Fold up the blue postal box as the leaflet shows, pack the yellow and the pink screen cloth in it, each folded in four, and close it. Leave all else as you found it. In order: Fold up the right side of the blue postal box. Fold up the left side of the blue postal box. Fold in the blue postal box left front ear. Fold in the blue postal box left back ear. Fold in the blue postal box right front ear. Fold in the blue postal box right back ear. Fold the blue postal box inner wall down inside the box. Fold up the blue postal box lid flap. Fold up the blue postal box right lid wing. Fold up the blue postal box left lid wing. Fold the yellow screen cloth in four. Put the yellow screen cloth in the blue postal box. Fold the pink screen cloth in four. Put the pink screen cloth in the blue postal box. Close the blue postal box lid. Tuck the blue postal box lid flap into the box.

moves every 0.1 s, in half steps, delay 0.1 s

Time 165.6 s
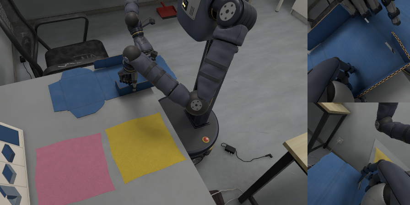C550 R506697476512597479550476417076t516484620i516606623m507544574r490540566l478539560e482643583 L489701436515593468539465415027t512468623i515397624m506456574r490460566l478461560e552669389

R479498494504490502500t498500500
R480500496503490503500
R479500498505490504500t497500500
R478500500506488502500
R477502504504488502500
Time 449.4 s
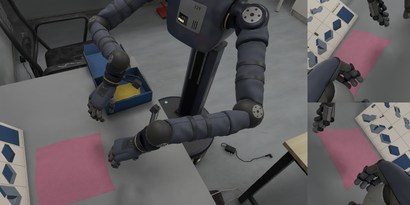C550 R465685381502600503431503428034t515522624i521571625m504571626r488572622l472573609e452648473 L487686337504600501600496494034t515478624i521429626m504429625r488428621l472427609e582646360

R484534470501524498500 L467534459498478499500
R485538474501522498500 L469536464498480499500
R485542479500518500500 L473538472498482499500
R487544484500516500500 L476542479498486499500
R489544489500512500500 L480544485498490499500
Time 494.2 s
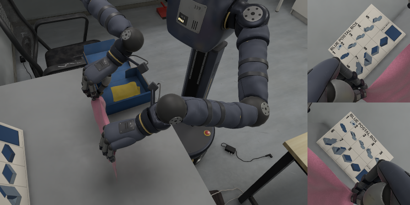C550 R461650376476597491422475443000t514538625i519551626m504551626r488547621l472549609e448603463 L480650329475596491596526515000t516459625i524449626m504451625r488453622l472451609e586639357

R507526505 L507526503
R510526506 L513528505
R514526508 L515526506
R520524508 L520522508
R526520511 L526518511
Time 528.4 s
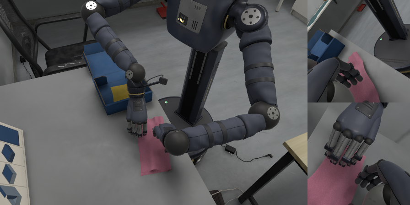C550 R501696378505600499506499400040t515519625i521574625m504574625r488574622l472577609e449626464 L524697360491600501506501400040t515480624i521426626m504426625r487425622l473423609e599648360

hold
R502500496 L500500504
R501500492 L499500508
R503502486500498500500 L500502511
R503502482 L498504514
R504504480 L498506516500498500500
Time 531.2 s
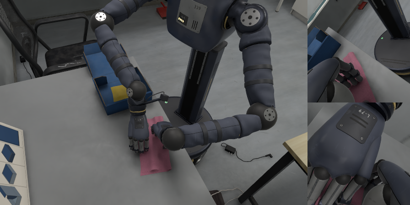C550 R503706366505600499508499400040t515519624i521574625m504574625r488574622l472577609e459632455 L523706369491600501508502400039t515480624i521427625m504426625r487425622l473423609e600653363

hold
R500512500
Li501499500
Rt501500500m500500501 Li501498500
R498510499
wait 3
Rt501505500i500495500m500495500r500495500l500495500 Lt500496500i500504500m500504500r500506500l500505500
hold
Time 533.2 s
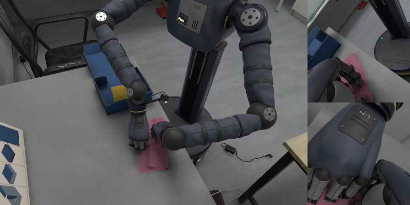C550 R503706366505600499508499400014t515527625i521555626m504558626r488556622l472559609e459632455 L523706369491600501508501400018t515471625i521436625m504440625r487446621l472441609e600653363

Ri500493499m500494500r500495500l501495500 Lt500493499i500505500m500505500r500505500l500506500
Ri500494499r500495500l500495500 Lt501493499i500505500m500505500r500505500l500506500
Ri500496499m500495500r500495500l500495500 Lt501493500i500505500m500505500l501506500
Rm500496500r500495500l500495500 Li500505500m500505500
Rm500496500 Lt500494500i500506500m500505500
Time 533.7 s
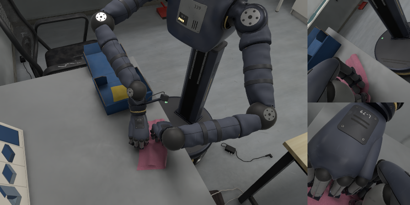C550 R503706366505600499508498400006t515527624i521548625m504550625r488548622l472551609e459632455 L523706369491600501508502400004t515464625i521442626m504447626r487453622l472450610e600653363

R497512501t500506499m500501500 Lt500492500i500506500m500506500
Rt501514497i499495498m500499499 L502508496t500492499i500501499
Rt501522494i499491496m500497498 Lt501492499m500504499
Rt501522493i499489495m500496498 Lt501493497i500506498
Rm500496498 L501508498t502485494i500511497m500504497
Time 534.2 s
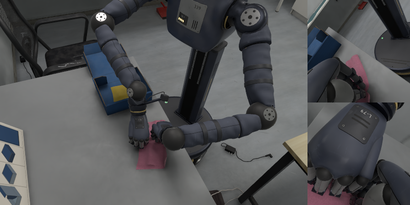C550 R503706366505600499508499400000t516533624i522547625m504548624r488547622l472549609e459632455 L523706369491600501508501400000t515456625i521447625m504452626r487453622l473451609e600653363

R497512501t502520493 Lt503479490i499515495m500506496
Rt501521493m501495499 L501508498t503480491
hold
L502510496
Rt501522493m500494498
hold
Rt501522492
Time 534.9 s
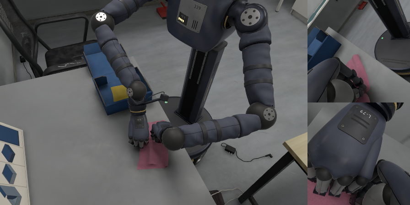C550 R503706366505600499508498400000t516533624i522547625m504547625r488547622l472549609e459632455 L523706369491600501508502400000t514453623i521448625m503452625r487453622l473451609e600653363

R497512501t501523492m501494497
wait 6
L501508498
hold
L501510498
hold
hold
hold
R497510501 L502506496
R497506501 L502502496
R497498501 L501494498
R497490501 L501486498
R499480502m501493497 L501478498
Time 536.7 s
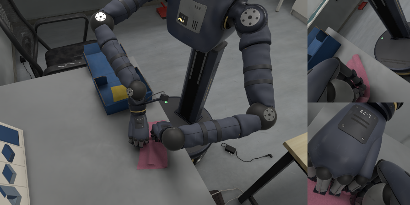C550 R503705366505600499508499400000t516534624i522547625m504548625r488547622l472549609e458631456 L523705369492600501508501400000t514453623i521448626m503452625r487453622l473451609e600653363

R499474502 L502476501
R500474500 L502474501
R500476500 L500474500
R499476502 L498476499
R497476501 L500478500t502494498i499506498m501500499r500496500l500497500
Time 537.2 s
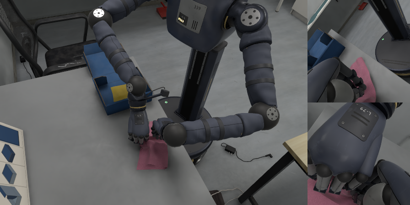C550 R503699366505600499508499400000t514542622i522546624m504545625r488547622l472549609e456627456 L523698368491600501508501400000t514453623i521448626m503452625r487453622l473451609e601650362

R500480500 L502482501t502496498i499505498m501499499l500496500
Ri498493496m500500497r500504500l500504500 Lt501500500i500503499m501499500
Lt501501499i500503499m500499500
R500500500 L500500500t501499499
Rt503507498i498495498m501499500
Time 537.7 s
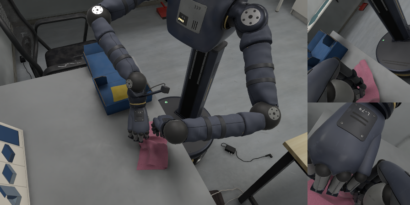C550 R503695366505600499508499400000t514544622i523548624m504548624r488550622l472552609e456626456 L523695368491600501508501400000t514456623i522447626m504450625r487449622l473447609e601650361

Rt502502499i498497499m500500501r500501500l500501500 Lt500499499i500502499r500499500
Rt501495500i500504500m500507501r499507500l499507501 Lt500507501i500495501m499493501r500493501l499494501
Rt501484501i501518502m499515501r499517501l499515501 Lt500517501i501483502m499485501r500486501l499489500
Rt501480502i501521501m500519502r500519500l500518500 Lt500522501i501482501m500483501r500484500l499483500
Rt500484502i499517500m500514500r501512499l501512499 Li500487499m501487500r501490499l500487499
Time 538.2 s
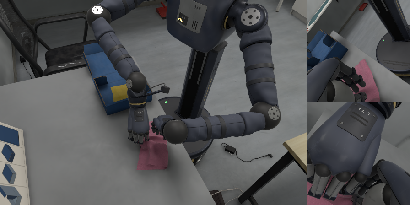C550 R503695366505600499508499400019t515529623i523564626m503563626r487566622l471567610e456626456 L523695368491600501508501400021t514471624i523433627m503437626r487436622l472435610e601650361

Rm501509500r500506499l501507499 Lt500508500m501492500r500492499l501491499
Rr500502500 Li499498499
Rt501500501i499500500
Lt501499500i499501499m500500499
hold
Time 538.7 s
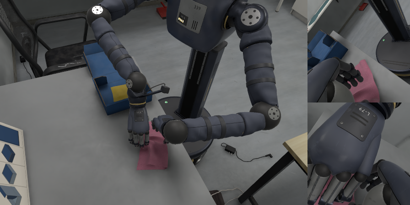C550 R503695366505600499508499400034t515522625i521571626m504572626r488572622l472574609e456626456 L523695368491600501508501400034t515478624i521429625m504429625r487428621l473427609e601650361

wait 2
R500502500 L500502500
R500506500 L500506500
R500510500 L500512500
R502514501 L500516500
R502518501 L499518502
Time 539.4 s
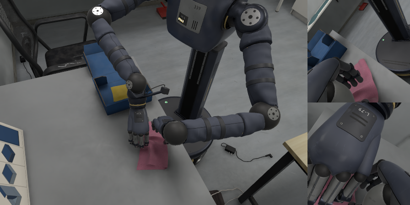C550 R503697366505600499508499400034t515522625i521571626m504572626r488572622l472574609e456627456 L523697368492600501508501400034t515478624i521429625m504429625r487428621l473427609e601650362

R500520500 L499518502
R500518500 L500520500498502499500
R500518500 L500520500
R500518500502502501500 L500518500
R500516500 L499516502
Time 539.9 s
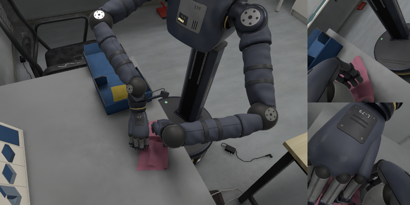C550 R503703366505600500507500400034t515522625i521571626m504572626r488572622l472574609e458631456 L523703368492600500507501400034t515478624i521429625m504429625r487428621l473427609e600652363

R502512501500500500500 L499512502
R500508500 L500508500
hold
hold
R502500501
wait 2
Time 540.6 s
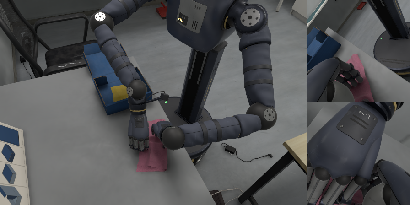C550 R503705366505600500507500400034t515522625i521571626m504572626r488572622l472574609e458632456 L523705368492600500507501400034t515478624i521429625m504429625r487428621l473427609e600653363

hold
R500502500 L500502500
R500504500 L500504500
R500508500 L499506502
R502508501 L499508502
R502508501 L500508500
R502508501 L500506500
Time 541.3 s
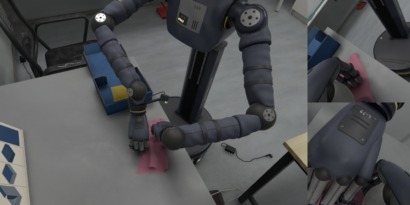C550 R503706366505600500507499400034t515522625i521571626m504571625r488572622l472574609e459633456 L523706368492600500507501400034t515478624i521429625m504429625r487428621l473427609e600653363

R499508502t500500499 L500508500i500500501
R500510500
Li500499501
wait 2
Li500498501
Li500497501
hold
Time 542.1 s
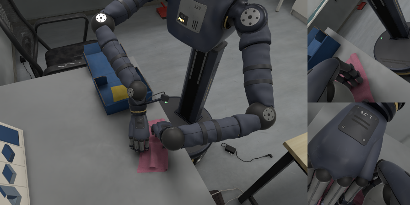C550 R504706366505600499507499400034t515522624i521571625m504571625r488572622l472574609e459633455 L523706369492600501507501400033t515478624i521430625m504429625r487428621l473427609e599653363

Ri501501499 L499508497
Rt500504501i501494500m500496501r500495500l500495500 Lt500496500i500505500m500504500r500504500l500505500
Ri500495500m500496500
Rt500505500m500495500r500495500l500495500 Lt500496500i500506500m500504500r500505500l500505500
Rt501506500i500495500m500495500r500495500l500495500 L501506498t500496500i500506500m500504500r500504500l500505500
Rt501506499i500495500r500495500l500495500 L502508496i500506500m500504500r500504500l500505500
Rt501506500i500495500m500496500r500495500l500495500 Lt500496500i500506499m500504500r500504500l500505500
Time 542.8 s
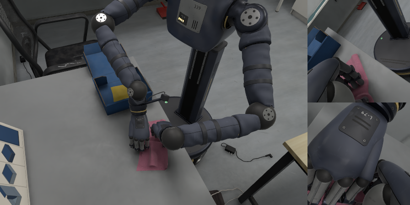C550 R504706366505600500507500400019t515528624i521562626m504563625r488563622l472565609e459633455 L523706369492600500507501400020t515472624i521437626m504436625r487436621l472436609e599653363

Rt500505500i500494500m500496500r500495500l500495500 Lt500496500i500507499m500504500r500504500l500505500
Rt500504500i500495500m500496501r500495500l500495500 Lt500496500m500504500r500504500l500504500
Rt500506500i500494500m500496501r500495500l501495500 Lt500496500i500504500m500504500r500505500l500505500
Rt500506500i500494500m500495501r500495500l501494500 Lt500495500i500504500m500504500r500505500l500505500
R497510501t500506500i500493500m500495500r500494500l500495500 Lt500495500i500504500m500504500r500505500l500505500
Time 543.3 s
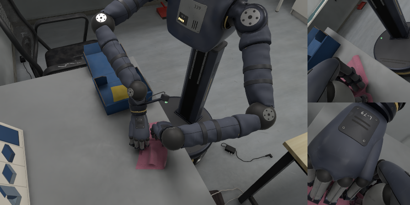C550 R504706366505600500507499400006t515534625i521555626m504556626r487555622l473556609e459633455 L523706369492600500507501400009t515468625i521444625m504443625r487443621l472444609e600653363

Rt500507500i500493499m500495500r500494500l500495500 Lt500494500i500505500m500504501r500505500l500505500
Rt500508499i500492498m500495500r500494500l500495500 Lt500493500i500505500m500504501r500505500l501505500
Rt500503499i499496499m500494500l500495500 Lt501492499i500502500m500505500r500505500l501505500
Rt500505498i499496498m500498499 L499510497500500500500t501497499i500500499m500506500r500505500
R497510501t500515496i499492497m500497498 L501508498m500506500r500505500
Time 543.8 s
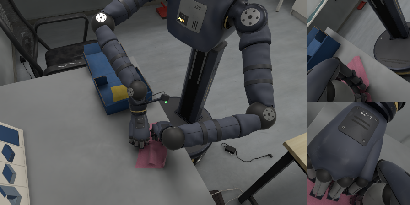C550 R504706366505600499507499400003t515534626i521552626m504551626r487548622l472549609e459633455 L523705369491600500507501400003t513465625i521446626m504448626r487449622l473450609e600653363

Rt501524492i499488495m500496497r500499500 L501508498t502491498i500505499m500501499
R497510501t502530489i498486494m500494497 Lt503482495i500509498m501502498
Lt504475492i499512496m501503497
Rt503528489 L501508498t504474490i499513495m501506497
L501508498
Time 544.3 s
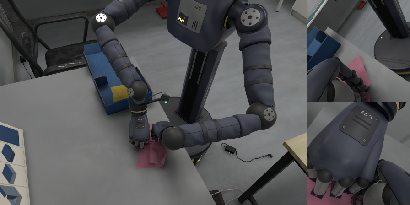C550 R504706366505600499507499400000t514537625i516553626m503552626r487547622l472549609e459633455 L523705369491600500507501400000t513462625i522447626m505448626r487452622l473451609e600653363

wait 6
L501506498
L501508498
hold
hold
hold
hold
hold
L501506498
hold
hold
hold
R496506500 L501502498
R496500500 L501498498
R497496501 L501494498
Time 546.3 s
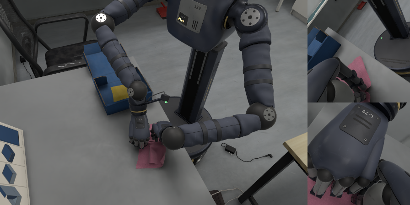C550 R504706366505600500507499400000t514537625i516553626m503553626r487547622l472549609e459633456 L523705369491600500507501400000t513462625i522448626m505448626r487452622l473451609e600653363

R497490501 L501488498
R499484502 L502484501
R499482502 L502484501
R500482500 L500484500
R498482499 L498484499
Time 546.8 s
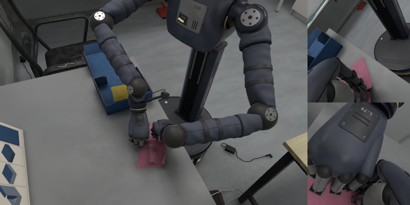C550 R503702366505600500507500400000t514537625i517553626m503553626r487547622l472549609e458631456 L523701368492600500507501400000t513462625i522448626m505448626r487453622l473451609e600652362

R498484499 L500484500
R500484500 L500484500
R499484502 L500484500
R499484502 L500484500
R500484500 L500484500
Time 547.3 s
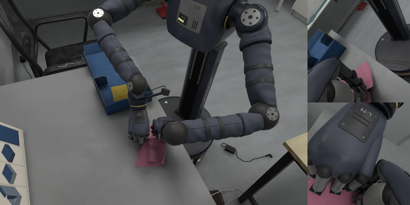C550 R503697366505600500507500400000t514537625i517553626m503553626r487547622l472549609e457628456 L523697368491600500507501400000t513462625i522448626m505448626r487453622l473451609e600651362

R500484500 L500486500
R500486500 L502488501
R500492500 L502492501
R500494500 L500494500
hold
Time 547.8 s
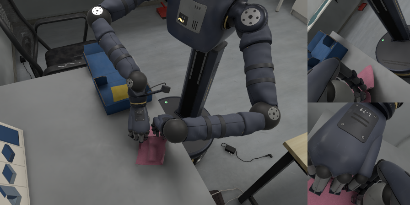C550 R503694366505600500507500400000t514537625i517553626m503553626r487547622l472549609e456627456 L523694368491600500507501400000t513462625i522448626m505448626r487453622l473451609e600650361

hold
hold
R499496502 L500494500
R499490502 L500488500
R500480500500498500500e496480500 L499480502500498500500
R500472500 L499472502
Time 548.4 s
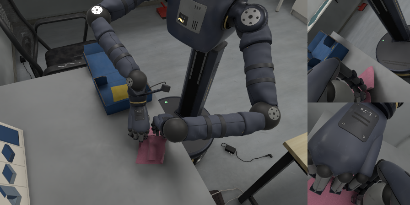C550 R503692366505600500508500400000t514537625i517553626m503553626r487547622l472549609e456625456 L523691368492600500508501400000t513462625i522448626m505448626r487453622l473451609e600649361

R499468502500496500500 L499468502500496500500
R497468501500496500500 L498468504
R497470501500496500500 L498470506500496500500
R497474503 L496474505500496500500
R495478502500494500500 L495478507500494500500
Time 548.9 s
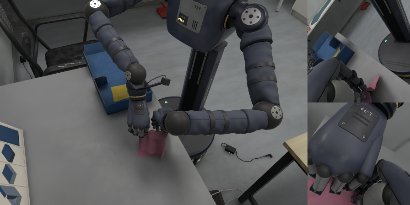C550 R503684366505600500511500401000t514537625i517553626m503553626r487547622l472549609e454620457 L522683369491600500511501401000t513462625i522448626m505448626r487453622l473451609e601646360

R495482502500492500500 L494482509500492500500
R493484506500490500500 L492484510500490500500
R492484510500488500500 L490486513500488500500
R488486513500488500500 L486486518500488500500
R486486514500488500500 L485488522500488500500
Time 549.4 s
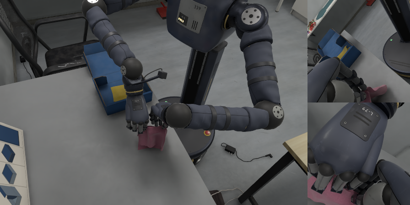C550 R501679368505600500520499402000t514537625i516553626m503553626r487547622l472549609e451618460 L520679372492600499520500402000t513462625i522448626m505448626r487453622l473451609e601646359

R482488517500488500500 L481488527500488500500
R482490518500488500500 L480490529502488501500
R481490520501488498500 L477492530502490501500
R479492524501488498500e481492525 L477494530500490500500
R480496522500490500500 L477494530500490500500
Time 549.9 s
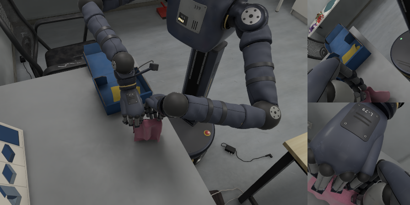C550 R496676373505600501531499405000t514538625i516553626m503553626r487547622l472549609e447616466 L515676379492600498530501405000t513462625i522448626m505448626r487453622l473451609e597647360

R481496520500492500500 L480496529500490500500e489500500
R487498516500494500500 L485498522499492502500
R492500510502494501500 L490498513
R496500505 L497500507500498500500
R497500501500500500500
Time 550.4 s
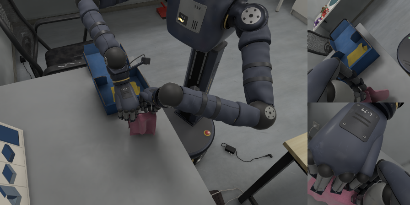C550 R492676377505600502537500407000t514538625i516553626m503553626r487547622l472549609e444616469 L510675385491600498537501407000t513462625i522448626m505448626r487453622l473451609e595648360

hold
L500500500
hold
hold
hold
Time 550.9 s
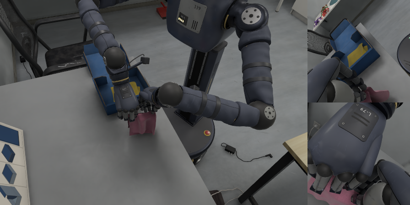C550 R492676377505600501537499407000t514538625i516553626m503553626r487547622l472549609e444616469 L510675385492600497537501407000t513462625i522448626m505448626r487453622l473451609e595648360

hold
hold
hold
hold
hold
